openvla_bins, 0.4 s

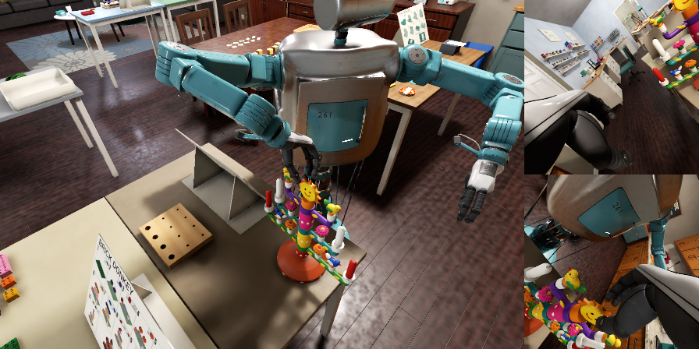R 109 1 742, 27 89 37, 77 -43 48, 30, tips 15 24 124, 20 69 126, 3 69 126. L 532 94 760, -11 87 48, 50 -37 78, 59, tips 15 -10 124, 22 -84 125, 4 -84 125. Base. Camera 1628, -3 -74 -67

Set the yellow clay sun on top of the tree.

79 75 146 128 128 128 199 128 116 128 129 142 128 129 141 128 128 128 128 128 128 128 157 128 128 128 128 128 128 128 128 128 128 128 128
